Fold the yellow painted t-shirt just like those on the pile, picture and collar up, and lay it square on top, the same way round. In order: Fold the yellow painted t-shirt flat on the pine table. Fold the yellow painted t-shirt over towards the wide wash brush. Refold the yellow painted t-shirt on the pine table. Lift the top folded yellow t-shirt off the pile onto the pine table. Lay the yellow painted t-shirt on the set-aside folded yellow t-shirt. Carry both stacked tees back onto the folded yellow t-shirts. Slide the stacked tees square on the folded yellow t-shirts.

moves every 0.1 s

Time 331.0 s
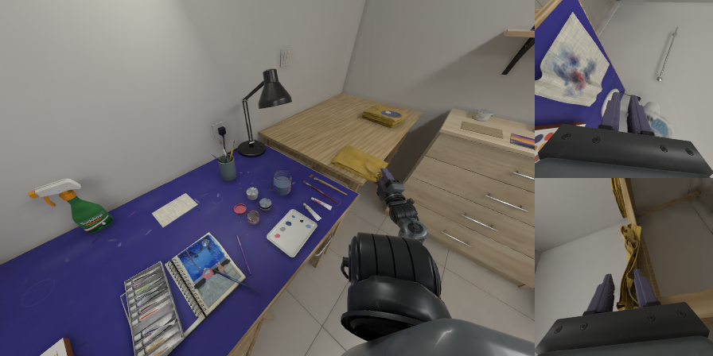C543 R632634404506487599487598514029e575654283 L377597184409541510460409505018e463645135 E428542

R500506500502500502500
R499505501501500501494
R499504501498500498500
R500503500496500496497
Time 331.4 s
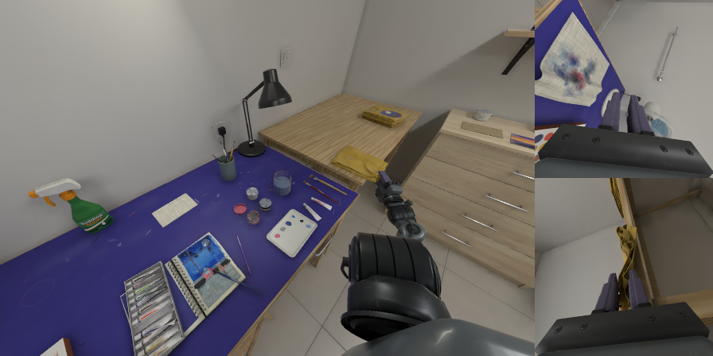C543 R631636404506488599488598513018e574655283 L377597184409541510460409505018e463645135 E428542

R501502499495500495500
R501502499494500494495
R501502499492500493500
R501502499492500492497e509497497
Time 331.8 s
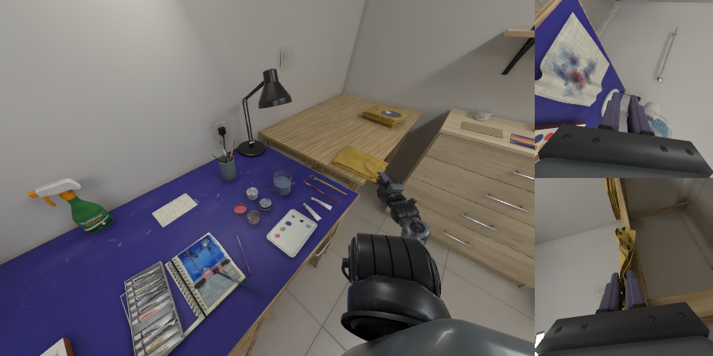C543 R632637403505498600497600502010e578653280 L377598184409541510460409505018e463645135 E428542

R501502499492500492500
R501502499492500492495
R501503499493500493495
R501503499495500495500
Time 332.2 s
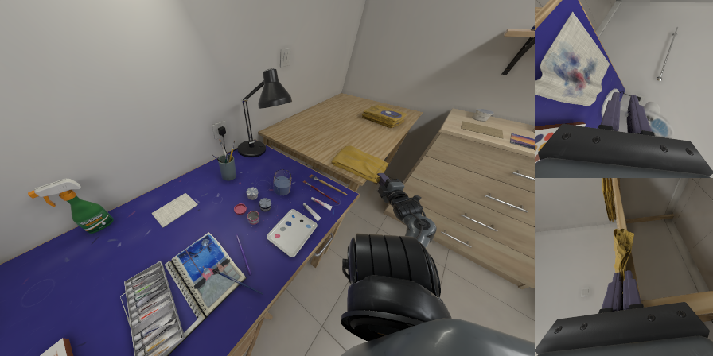C543 R632638403506508600508599491008e582652278 L377597184409541510459409504018e463645136 E428542

hold
R500501500499500499500
hold
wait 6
R501499499501500501500
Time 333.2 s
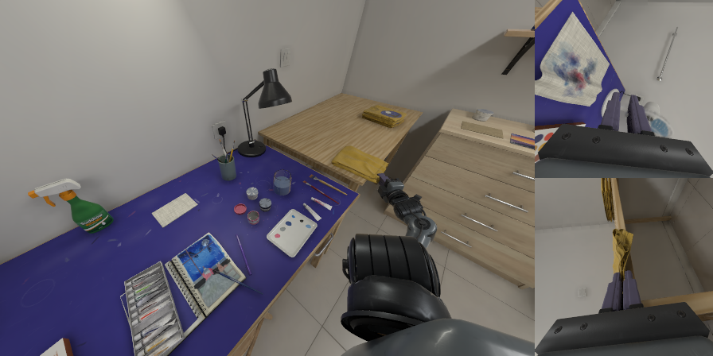C543 R632639403506510599510599490008e583652278 L377597184409541510460409505018e463645135 E428542

R502499498503500503500
R503500496504500504500
R504500495504500504500
R505500496504500504500
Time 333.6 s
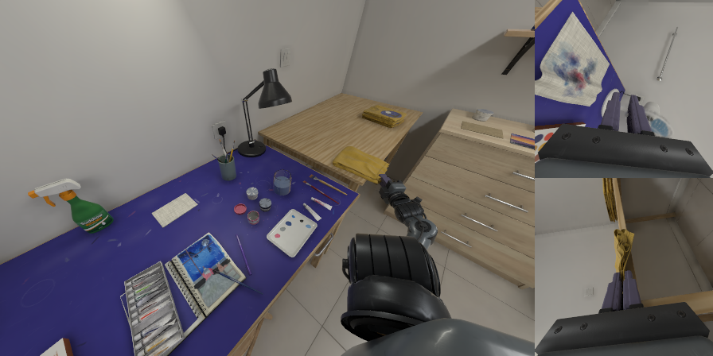C543 R634638402505504600504600495008e581652278 L377597184409541510460409505018e463645135 E428542

R504500496504500503500
R503500497503500502500
R503500498501500502500
hold
